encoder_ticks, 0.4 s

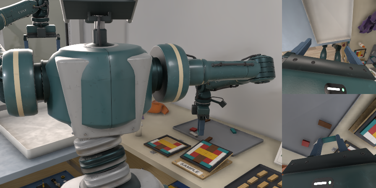R joints 82 97 -106 111 -98 66 -53, 300 -487 54, 0 0 -100, -93 37 0, 44. L joints 113 26 -91 70 -74 105 -133, 527 147 376, 0 0 -100, 0 -100 0, 110. Torso joints 392. Base. Camera -805 153 611, 91 -30 -30, -31 -95 1
2977,3154,837,3306,932,2805,1444,44,3331,2339,1018,2848,1212,3247,535,110,392,0,0,2048

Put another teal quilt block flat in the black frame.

2997,3145,805,3375,893,2807,1334,42,3329,2340,1018,2851,1211,3245,536,110,394,0,0,2048
